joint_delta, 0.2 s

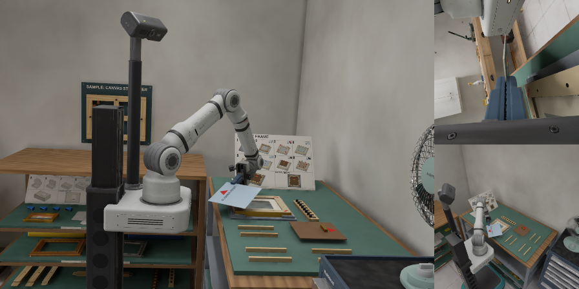R joints -44 51 98 -15 104 82, 352 206 117, -49 -83 -27, 14 23 -96, 0. Torso joints 525. Base. Camera 217 -1526 567, 3 99 -16, 100 -2 5

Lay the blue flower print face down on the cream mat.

R591511471597525551499 B500500500
